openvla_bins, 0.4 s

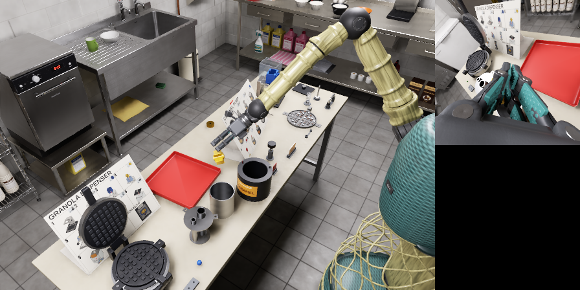R -1 0 1419, -75 65 16, 15 -6 99, 2. Base. Camera 2077, -1 -75 -66

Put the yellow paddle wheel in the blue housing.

129 127 130 128 128 128 0 106 130 88
